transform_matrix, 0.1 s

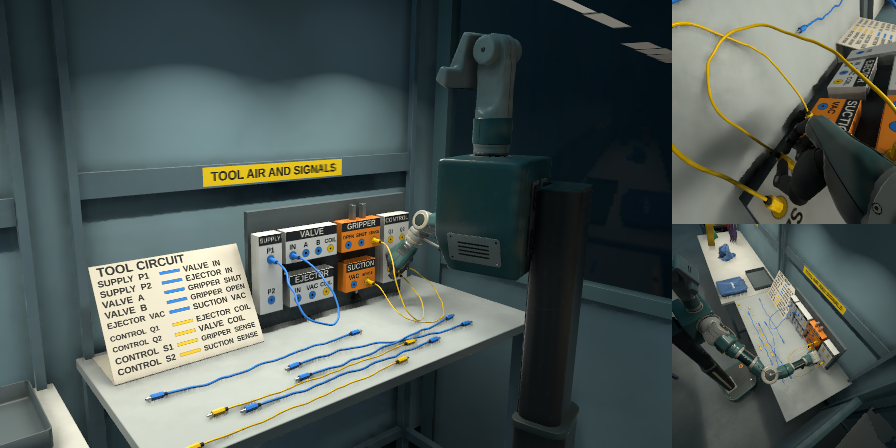R 557 -540 99, 41 -44 -80, 29 89 -35, 3, tips 17 34 107, 19 58 109, 6 45 63, -10 44 55, -23 42 51. Base. Camera -340 1050 661, 58 -79 -21, -81 -59 1
matrix: -0.863 0.290 0.414 0.557 0.088 0.892 -0.443 -0.540 -0.498 -0.346 -0.795 0.099; gripper: 0.003; thumb: 0.017 0.034 0.107; index: 0.019 0.058 0.109; middle: 0.006 0.045 0.063; ring: -0.010 0.044 0.055; little: -0.023 0.042 0.051
base: 0.000 0.000 0.000

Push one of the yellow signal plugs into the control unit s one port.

matrix: -0.862 0.296 0.412 0.562 0.092 0.890 -0.447 -0.541 -0.499 -0.347 -0.794 0.101; gripper: 0.001; thumb: 0.018 0.045 0.101; index: 0.020 0.048 0.103; ring: -0.010 0.043 0.056; little: -0.021 0.041 0.051
